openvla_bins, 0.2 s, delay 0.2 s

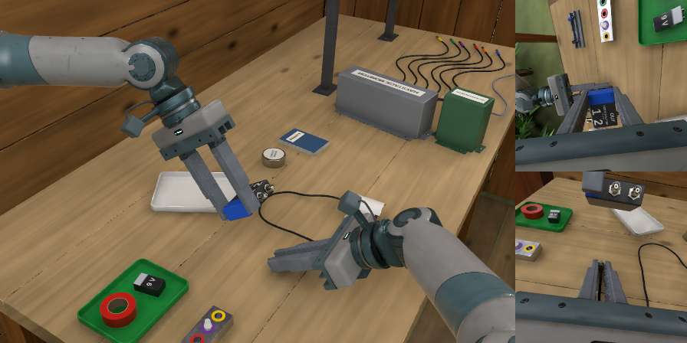R 38 151 889, -71 23 67, 51 -49 71, 13. L -31 57 833, 49 84 23, -71 23 66, 49. Camera 653, 1 -82 -57

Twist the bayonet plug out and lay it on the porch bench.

128 128 129 128 128 128 0 128 128 128 128 128 128 78
